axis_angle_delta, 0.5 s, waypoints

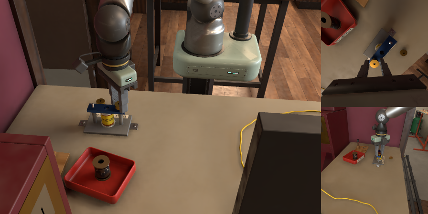R 515 -218 79, 0 0 -100, -72 -69 1, 32. Camera 1155 -41 601, -77 -8 -63, -11 99 1

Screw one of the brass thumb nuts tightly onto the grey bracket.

position: 0.0 0.1 0.0; rotation: 0.01 -0.14 -0.99 1.7; gripper: 0.0
